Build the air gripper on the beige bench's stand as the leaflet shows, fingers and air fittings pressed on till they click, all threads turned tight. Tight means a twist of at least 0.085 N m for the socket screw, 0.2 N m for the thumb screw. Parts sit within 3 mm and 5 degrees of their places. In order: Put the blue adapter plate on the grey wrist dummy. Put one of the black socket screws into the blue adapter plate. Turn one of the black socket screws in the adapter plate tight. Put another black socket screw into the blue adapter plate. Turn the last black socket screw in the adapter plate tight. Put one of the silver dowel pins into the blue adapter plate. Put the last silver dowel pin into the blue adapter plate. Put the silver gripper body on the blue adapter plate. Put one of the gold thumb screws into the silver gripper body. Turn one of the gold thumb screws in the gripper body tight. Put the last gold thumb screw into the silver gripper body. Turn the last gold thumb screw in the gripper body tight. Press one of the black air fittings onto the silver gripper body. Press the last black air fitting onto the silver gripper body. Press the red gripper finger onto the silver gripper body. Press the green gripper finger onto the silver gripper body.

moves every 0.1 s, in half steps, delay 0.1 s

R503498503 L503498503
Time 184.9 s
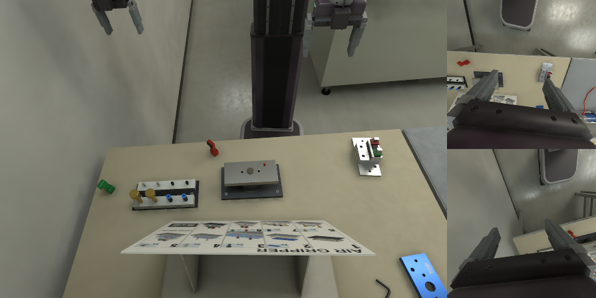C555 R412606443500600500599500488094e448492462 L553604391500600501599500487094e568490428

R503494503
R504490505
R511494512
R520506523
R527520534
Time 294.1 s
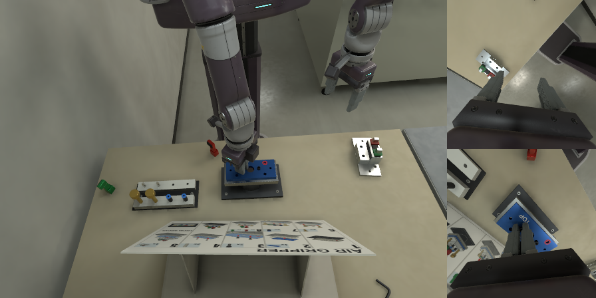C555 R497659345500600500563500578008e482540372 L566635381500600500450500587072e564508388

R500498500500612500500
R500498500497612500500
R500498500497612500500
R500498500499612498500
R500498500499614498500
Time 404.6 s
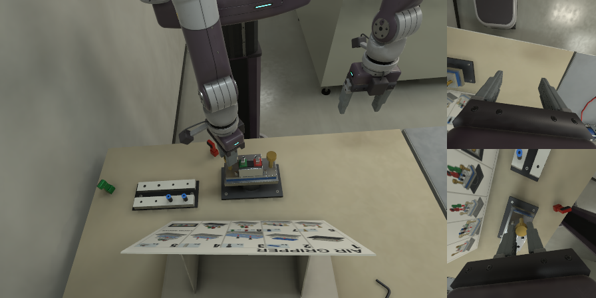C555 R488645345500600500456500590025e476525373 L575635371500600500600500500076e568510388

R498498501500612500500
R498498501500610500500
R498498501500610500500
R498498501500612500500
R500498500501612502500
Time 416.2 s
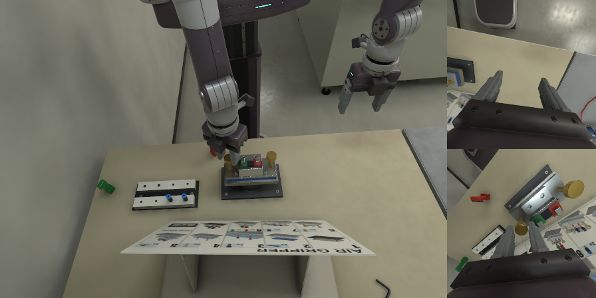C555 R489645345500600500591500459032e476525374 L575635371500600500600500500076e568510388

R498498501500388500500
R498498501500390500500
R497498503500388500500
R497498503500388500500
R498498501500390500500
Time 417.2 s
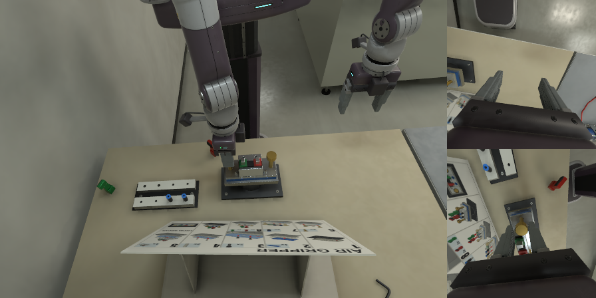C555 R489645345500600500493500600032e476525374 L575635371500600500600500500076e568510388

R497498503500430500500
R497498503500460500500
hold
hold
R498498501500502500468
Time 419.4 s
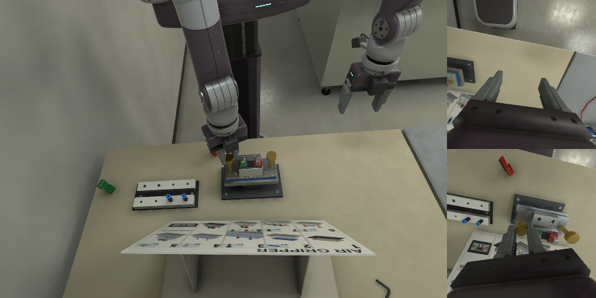C555 R489645345500600501596500528025e477525373 L575635371500600500600500500076e568510388

R499498498498606501500
R497498500498606501500
R497498500498608501500
R497498500498608501500
R497498500500608500500
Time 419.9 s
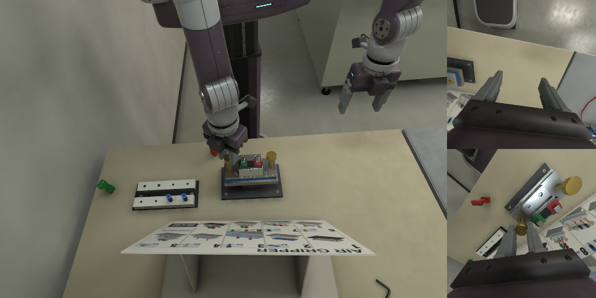C555 R489645345500600500577501436025e477525373 L575635371500600500600500500076e568510388

R498498501499610498500
R498498501498610501500
R498498501498608501500
R501498502500610500500
R500500500499606498500
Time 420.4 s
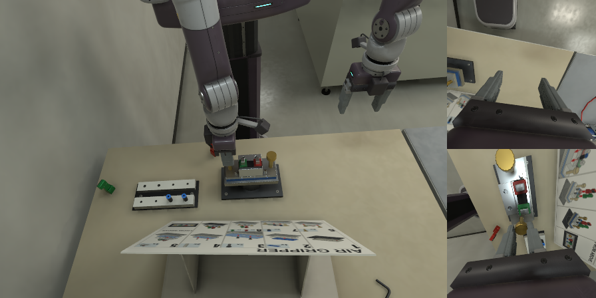C555 R488645345500600500490500401026e477525373 L575635371500600500600500500076e568510388

R498500501498588501500
R497498500498564501500
R498498501500544500500
R498498501500528500500
R497498503500516500500
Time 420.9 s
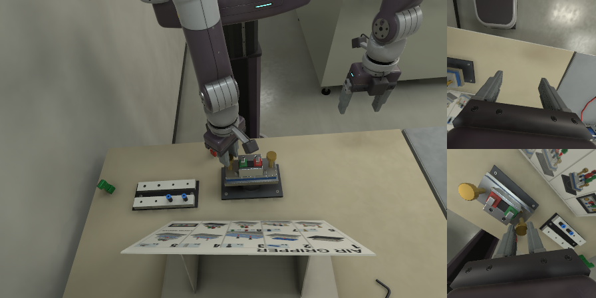C555 R489645345500600500434500425025e477525373 L575635371500600500600500500076e568510388

R497498503500510500500
hold
hold
R497498503500500500510
R498498501500500500507
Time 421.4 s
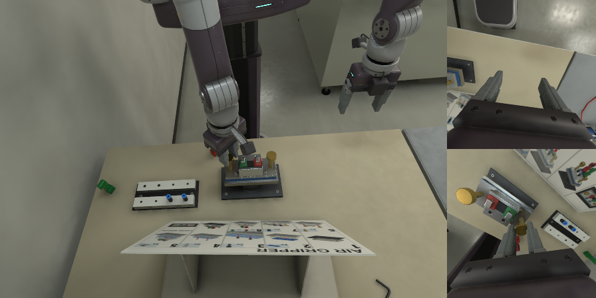C555 R489645345500600500430500429027e477525373 L575635371500600500600500500076e568510388

hold
R498500501
hold
hold
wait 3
R497488503
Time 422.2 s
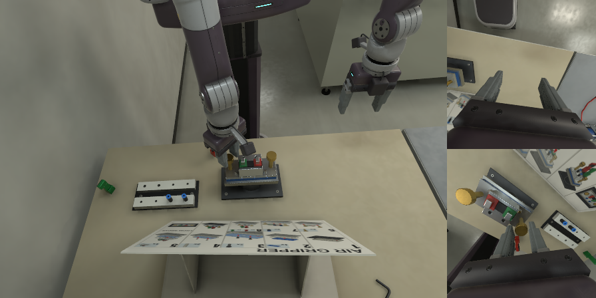C555 R489645345500600500430500429032e477525373 L575635371500600500600500500076e568510388

R496478501499498498500
R489470499499492498500
R479470494500484500500
R470478489501474502500
R463488485500466500497
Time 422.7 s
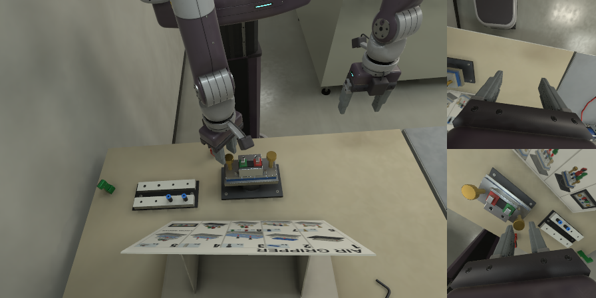C555 R487640344500600500435500424032e474521374 L575635371500600500600500500076e568510388

R460496485500462500500
R458500486500460500500
R460506487500460500500
R463514488500460500500
R467522489500460500500
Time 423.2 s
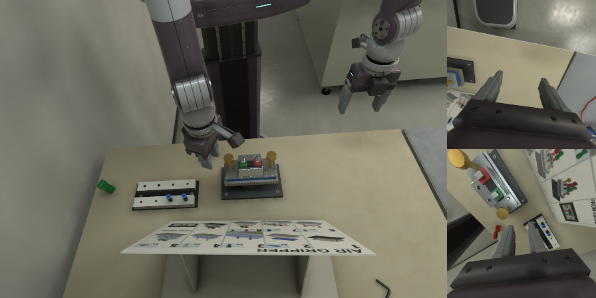C555 R477639340500600500464500407029e467521372 L575635371500600500600500500076e568510388

R468526488500462500500
R468528488498462501500
R468528491497460500497
R468528491499460498500
R470528489500462500500
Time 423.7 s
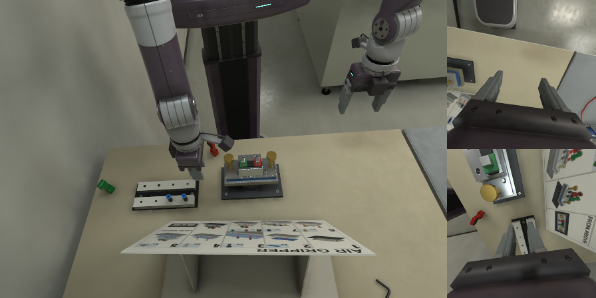C555 R468647336500600500500500400026e462527368 L575635371500600500600500500076e568510388

R470530489500462500500
R470528489500460500500
R468528488498460501500
R468528491497462500500
R471528491499462498500
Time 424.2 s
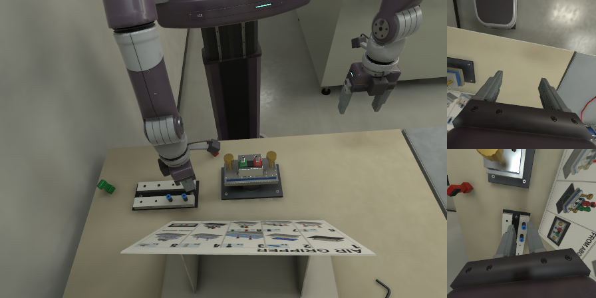C555 R460655332500600501536501407026e457536365 L575635371500600500600500500076e568510388

R474526491500462500500
R479524494498462501500
R487520498498466501500
R494514500500474500500
R498508501500484500500
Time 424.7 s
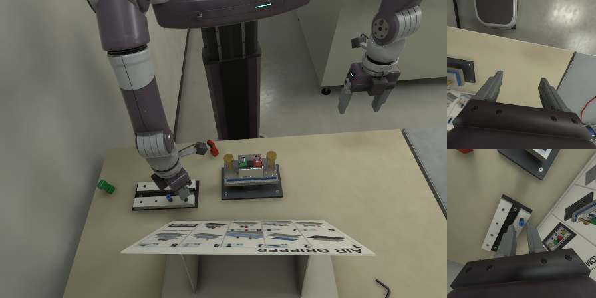C555 R454662330500600500565500424026e452543363 L575635371500600500600500500076e568510388

R500502503499492498500
hold
hold
hold
R500502500498500501497
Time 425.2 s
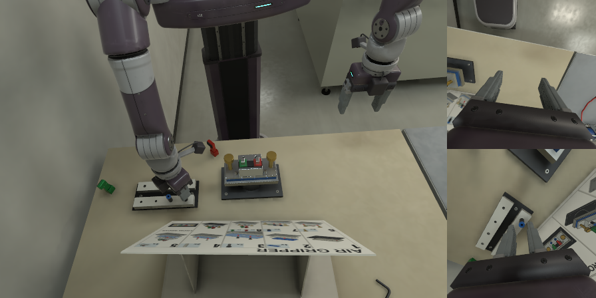C555 R454663330501600500571500430026e452544363 L575635371500600500600500500076e568510388

R501506502498500501496
R501512502
R501518502
R500522503
R500520503500500500500
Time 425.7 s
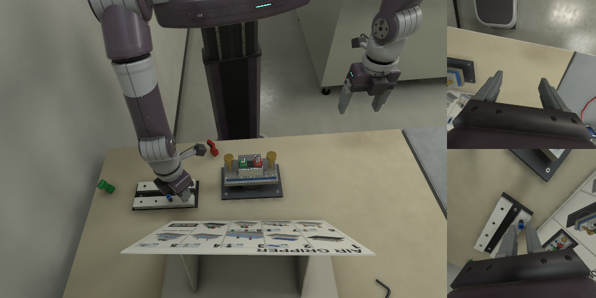C555 R454666330500600500571500430022e453547363 L575635371500600500600500500076e568510388

R500518503
R500516503
R500512503
R498506501
R500502503
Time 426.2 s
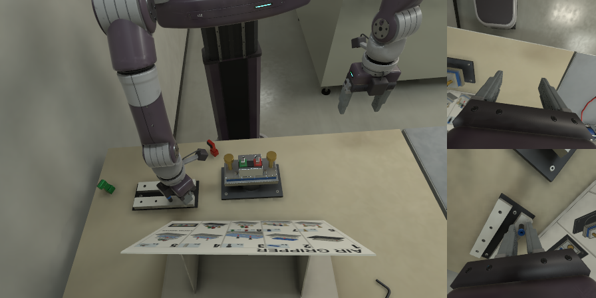C555 R454671330500600500571500430022e453552363 L575635371500600500600500500076e568510388

hold
R500498503500500500478
hold
hold
hold
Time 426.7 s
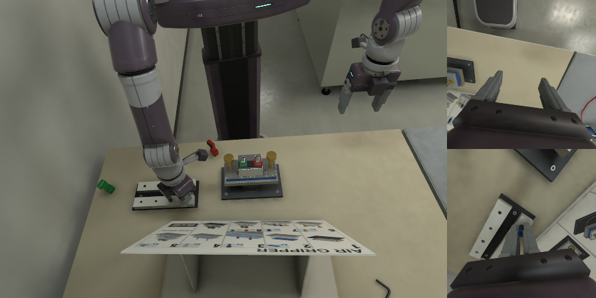C555 R454672330500600500571500430013e453552363 L575635371500600500600500500076e568510388

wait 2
R498490501
R501478502
R511460506500496500500
R522444510500490500500
R537432515500482500500
R551424519502478499500
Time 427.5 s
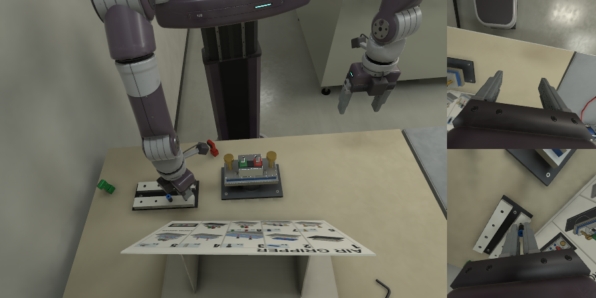C555 R457664331500600499574500432013e454545363 L575635371500600500600500500076e568510388

R561420524503474500500
R564420524503472500500
R565420526502470499500
R568424526502470499500
R572434527503472500500
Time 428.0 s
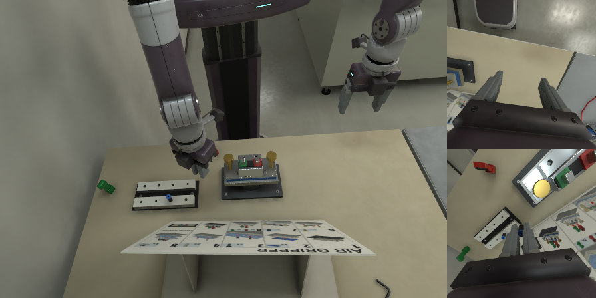C555 R472644336500600499587500451013e465525370 L575635371500600500600500500076e568510388

R577448531503472500500
R584470533502470499500
R588492534502470499500
R586514531500470500500
R579530529500472500500
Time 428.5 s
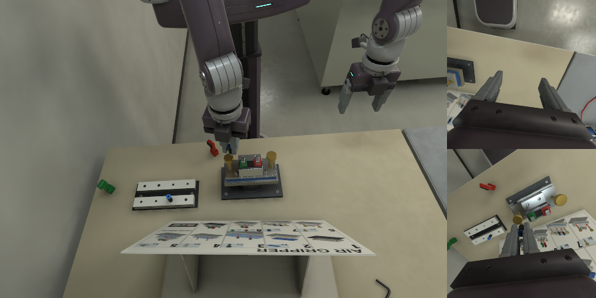C555 R493633344499600500597501476013e478517378 L575635371500600500600500500076e568510388

R558540524500474497500
R537542515500476497500
R518532508500482497500
R504520505499488498500
hold
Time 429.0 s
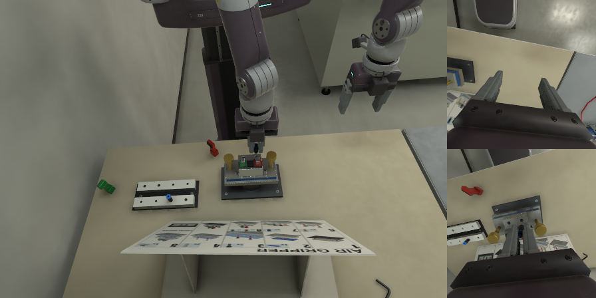C555 R507643349500600500600501498013e488525379 L575635371500600500600500500076e568510388

hold
R498498501
hold
R498500501
R497502503
R497506503
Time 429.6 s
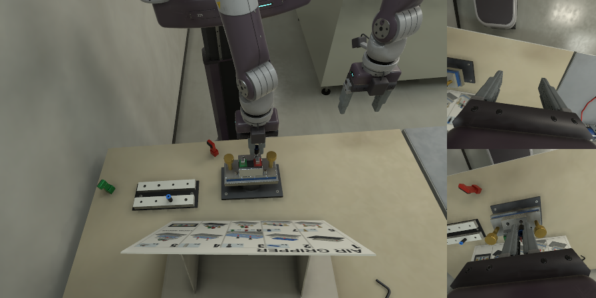C555 R507644349500600500600500501013e488526379 L575635371500600500600500500076e568510388

R497510503
R497512503
R498510501
R498508501
R497506503
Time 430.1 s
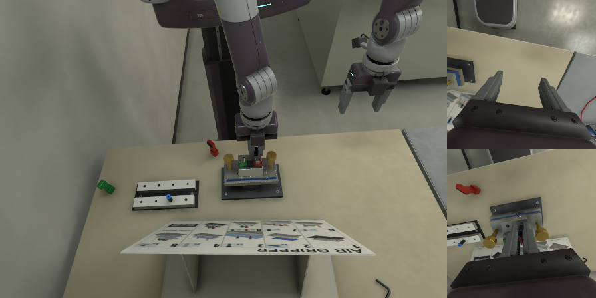C555 R507647349500600500600500501013e488528378 L575635371500600500600500500076e568510388

R497504503
R498504501
hold
hold
hold
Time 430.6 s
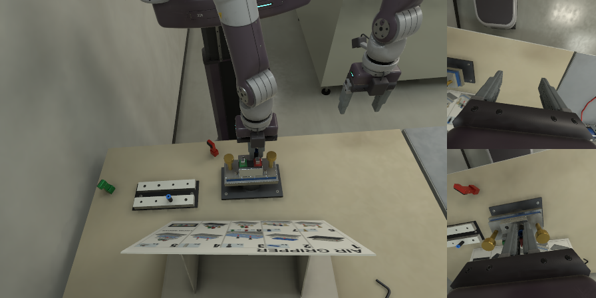C555 R507648349500600500600500501013e489530378 L575635371500600500600500500076e568510388

R498500501
R498504501
R498510501
R498514501
R498516501
R498518501
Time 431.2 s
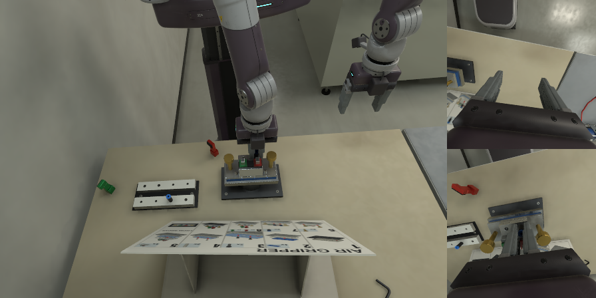C555 R507650349500600500600500501013e489531377 L575635371500600500600500500076e568510388

R498522501
R498526501
hold
hold
hold
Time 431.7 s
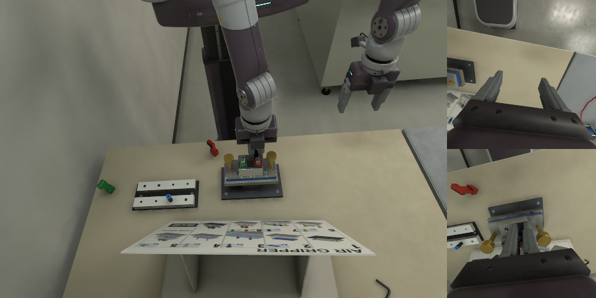C555 R507650349500600499600500500013e489532377 L575634372500600500600500500076e568510388

R498520501
R498516501
R498510501
R498502501
R498498501
R498494501
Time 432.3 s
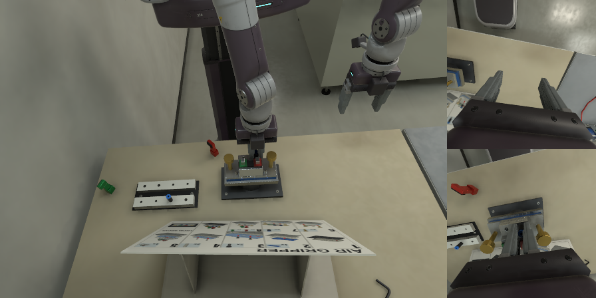C555 R507650349500600500600500500013e489531377 L575635371500600500600500500076e568510388

hold
hold
R498494501500500500510
R498494501500500500507
hold
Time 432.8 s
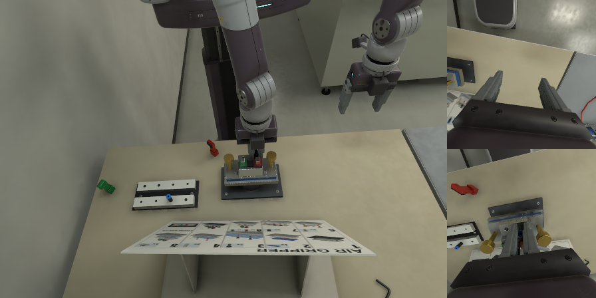C555 R507650349500600499600500501013e489531377 L575635371500600500600500500076e568510388

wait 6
R497500503
hold
hold
hold
R498490501
R497478500
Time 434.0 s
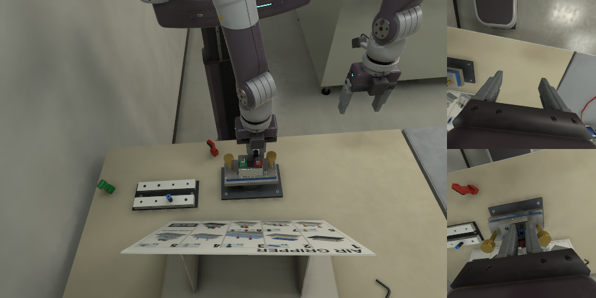C555 R507649349500600500600500501020e489531377 L575635371500600500600500500076e568510388

R493462501
R483452499
R464450492
R441458485500500500503
R416470477
